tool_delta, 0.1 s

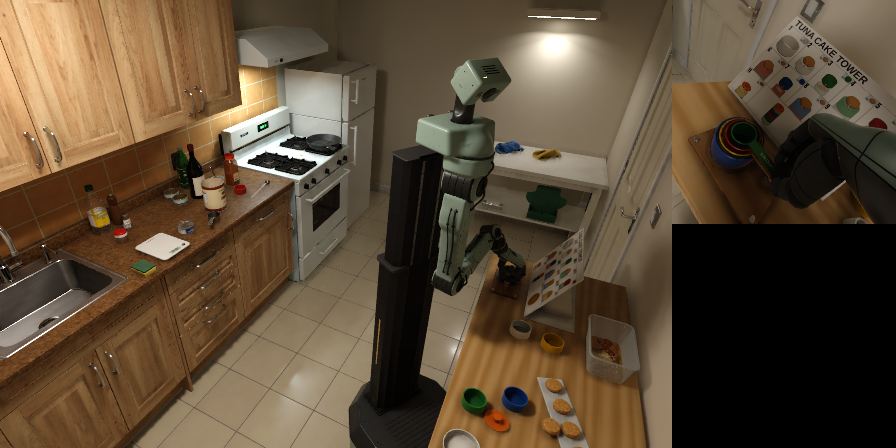R 780 1136 1445, 1 100 0, 99 -1 -16, 19, tips 20 36 148, 31 74 149, 8 75 149, -13 51 67. Base. Camera 2085, 0 52 86, 100 -1 0

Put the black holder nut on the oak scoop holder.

R500500500501500537485t502518495i498491497m500492497r500499501 B500500500
